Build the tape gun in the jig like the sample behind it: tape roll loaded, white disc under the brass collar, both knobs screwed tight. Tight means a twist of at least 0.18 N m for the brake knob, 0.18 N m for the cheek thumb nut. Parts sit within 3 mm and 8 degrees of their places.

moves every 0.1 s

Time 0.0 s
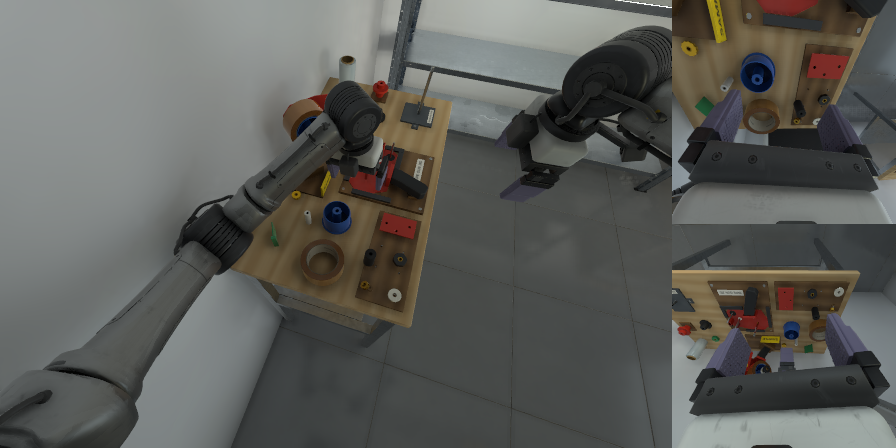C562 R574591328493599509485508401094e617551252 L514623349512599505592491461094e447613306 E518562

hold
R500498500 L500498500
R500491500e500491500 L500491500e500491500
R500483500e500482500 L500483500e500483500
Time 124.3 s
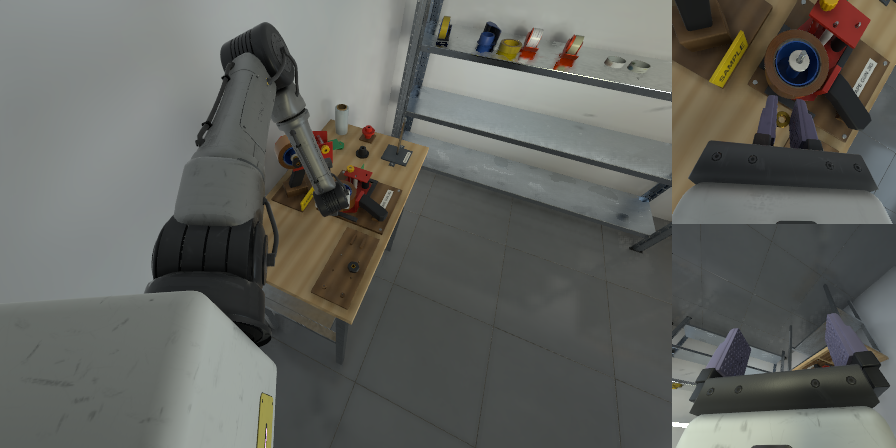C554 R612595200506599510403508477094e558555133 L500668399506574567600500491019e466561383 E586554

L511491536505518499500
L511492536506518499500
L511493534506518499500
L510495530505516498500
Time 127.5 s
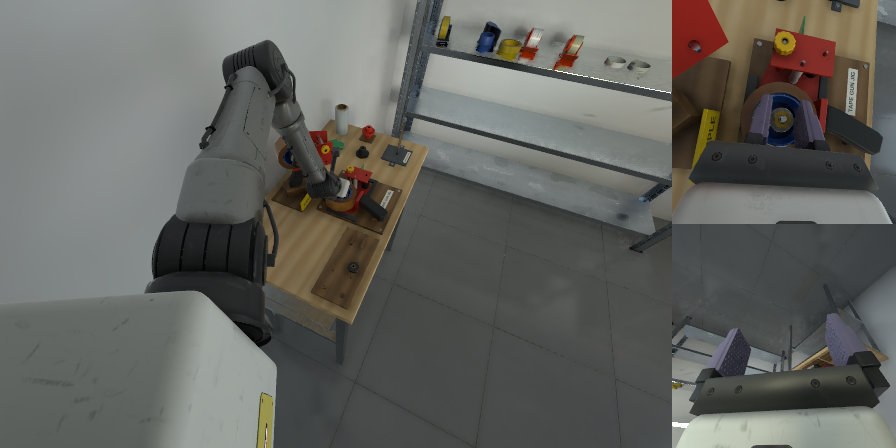C554 R613594199506599510403508475094e560554130 L503674415531567568591500458030e462566379 E586554

L499488491498505500500
L499477483497510501521
L501475479496514503500
L505481478495517503500
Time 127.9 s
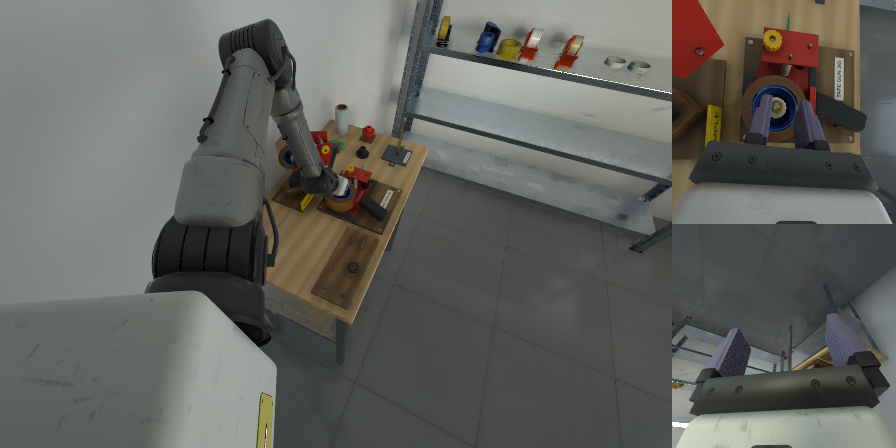C554 R613594199506599510403508475094e560554130 L503667409538569561585500447030e464556378 E586554

L508488478495518504500
L511493480495518504500
L512496482495518504500
L512498483496519505500
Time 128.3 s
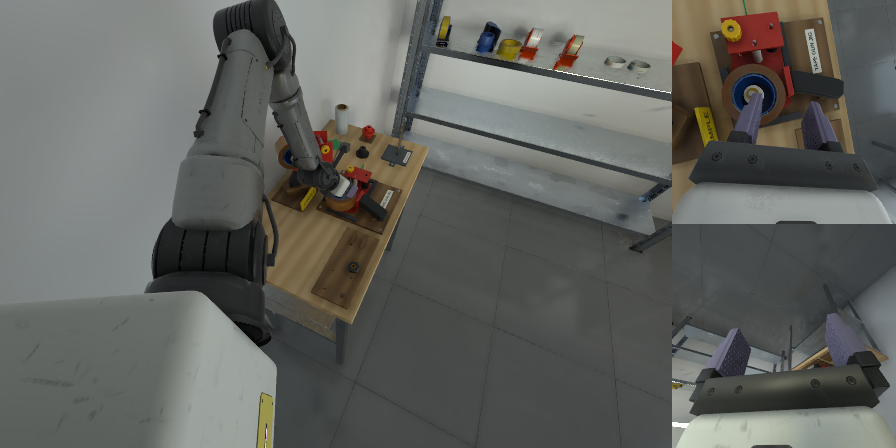C554 R613594199506599510403508475094e560554130 L508663400548576544568500427051e465549377 E586554

L512500484496519505500
L512501484496518505500
L511502484497518505500
L510503484498518505500
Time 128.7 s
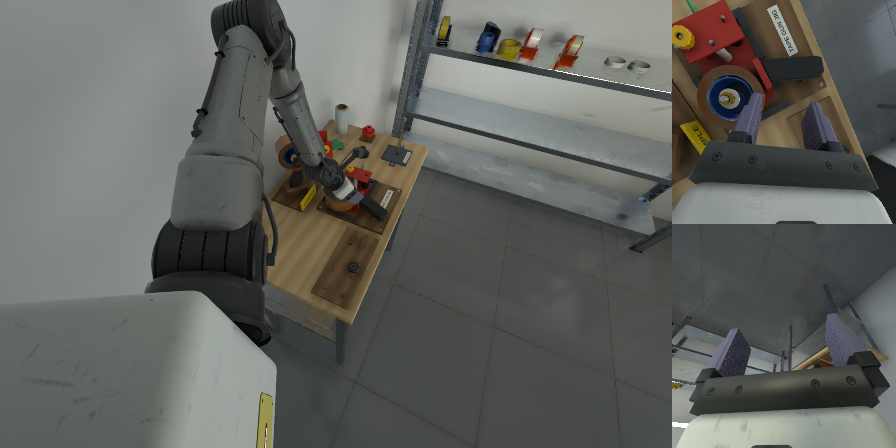C554 R612595200506599510403508477094e558555133 L515664397552582525544500410051e467548381 E586554

L508504484498518506500
L506503484498518506500
L505503484498519505500
L504504484499519505500
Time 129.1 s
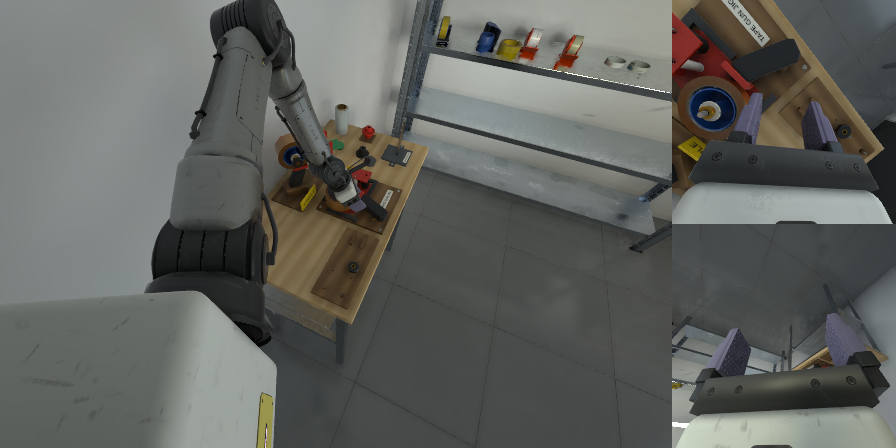C554 R613594199506599510403508475094e560554130 L516665387550586510520500402051e464548377 E586554

L503505484499518506500
L503505484500518506500
L502504485500518505500
L500504484500518505500
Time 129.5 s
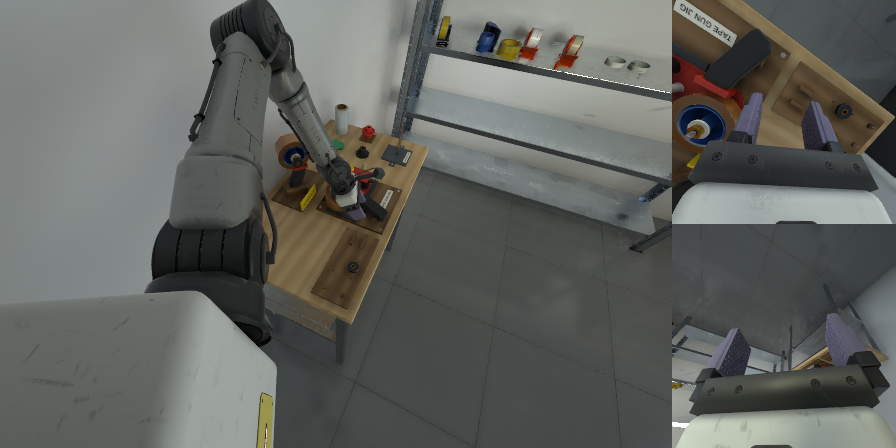C554 R614594199506599510403508475094e560554130 L517667380543590497492500400051e463551377 E586554

L500505484501519505500
L500505484501519505500
L500505485502518505500
L499505485502518505500
